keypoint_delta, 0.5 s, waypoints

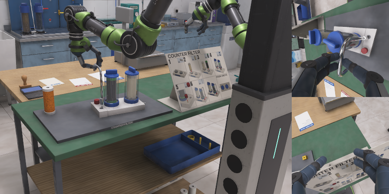R 256 238 1559, -19 82 54, 95 0 33, 55, tips 0 -37 145, 12 35 146, -12 35 146. L -207 367 1293, 55 79 28, -68 61 -39, 4, tips 0 11 145, 12 -9 146, -12 -10 145. Base. Camera 605, 2 37 93, 100 -4 0

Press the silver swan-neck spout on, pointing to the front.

R500500500496500498504500501t500499500i500500500m500500500 L503499500504497501497502498t500483493i500517491m500516492 B500500500
